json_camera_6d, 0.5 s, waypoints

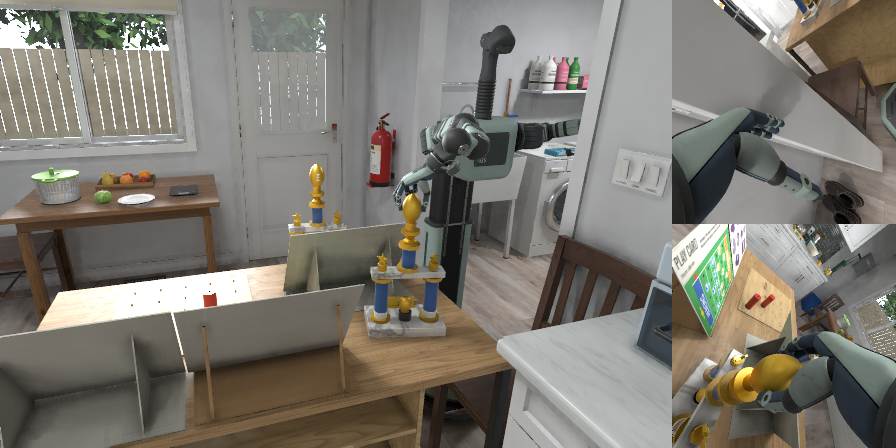R 201 -46 1156, -2 93 35, -97 -10 21, 46, tips 12 8 104, 21 67 105, 6 67 106, -8 36 47. L 997 -141 1737, 1 94 34, 37 -32 87, 81, tips 13 10 103, 18 -89 104, 3 -90 105, -11 -90 102. Base. Camera 1507, 1 -94 -34
{"right": {"position": [0.201, -0.046, 1.156], "rotation": [-0.228, 0.342, -0.912, -0.974, -0.096, 0.207], "gripper": 0.046, "thumb": [0.012, 0.008, 0.104], "index": [0.021, 0.067, 0.105], "middle": [0.006, 0.067, 0.106], "ring": [-0.008, 0.036, 0.047]}, "left": {"position": [0.997, -0.141, 1.737], "rotation": [-0.930, -0.121, 0.347, 0.368, -0.320, 0.873], "gripper": 0.081, "thumb": [0.013, 0.010, 0.103], "index": [0.018, -0.089, 0.104], "middle": [0.003, -0.090, 0.105], "ring": [-0.011, -0.090, 0.102]}, "base": [0.000, 0.000, 0.000]}

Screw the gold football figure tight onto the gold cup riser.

{"right": {"position": [0.201, -0.046, 1.155], "rotation": [0.202, 0.357, -0.912, -0.979, 0.053, -0.196], "gripper": 0.057, "thumb": [0.012, 0.002, 0.104], "index": [0.021, 0.074, 0.105], "middle": [0.006, 0.075, 0.105], "ring": [-0.008, 0.035, 0.049]}, "left": {"position": [0.998, -0.140, 1.737], "rotation": [-0.930, -0.122, 0.347, 0.368, -0.320, 0.873], "gripper": 0.081, "thumb": [0.013, 0.010, 0.103], "index": [0.018, -0.089, 0.104], "middle": [0.003, -0.089, 0.105], "ring": [-0.011, -0.090, 0.102]}, "base": [0.000, 0.000, 0.000]}
